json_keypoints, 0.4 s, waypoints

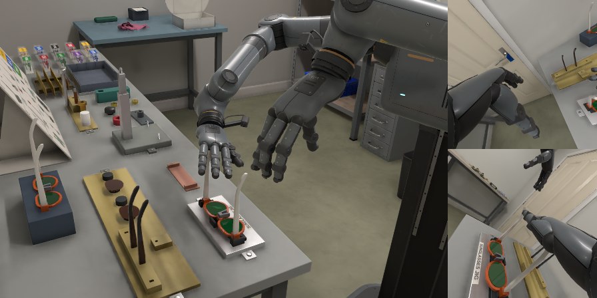R 532 -260 105, 36 35 -86, 49 72 50, 26, tips 58 104 74, 33 140 100, 6 153 102, -22 144 97. L 582 -19 292, 0 0 -100, -100 0 0, 96, tips 17 13 122, 29 -106 123, 6 -107 125, -18 -107 121. Camera 1063 381 618, -58 -67 -46, -76 64 2
{"right": {"points": [488.6, -301.9, 209.0, 520.9, -276.4, 93.9, 543.4, -243.1, 116.9], "thumb": [58.0, 103.5, 73.6], "index": [33.0, 140.0, 100.1], "middle": [5.6, 152.7, 101.5], "ring": [-21.8, 143.9, 97.2]}, "left": {"points": [582.0, -19.2, 412.1, 523.9, -19.2, 292.1, 639.9, -19.1, 292.1], "thumb": [16.8, 12.6, 122.0], "index": [29.1, -106.0, 123.5], "middle": [5.6, -106.9, 124.6], "ring": [-18.0, -107.0, 121.0]}}

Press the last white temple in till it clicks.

{"right": {"points": [491.6, -309.6, 197.1, 523.6, -284.2, 81.9, 546.2, -250.8, 105.0], "thumb": [58.4, 102.9, 73.9], "index": [33.0, 143.0, 96.1], "middle": [5.6, 153.1, 101.2], "ring": [-21.8, 144.0, 97.1]}, "left": {"points": [582.6, -19.3, 411.7, 524.5, -19.3, 291.8, 640.5, -19.2, 291.7]}}
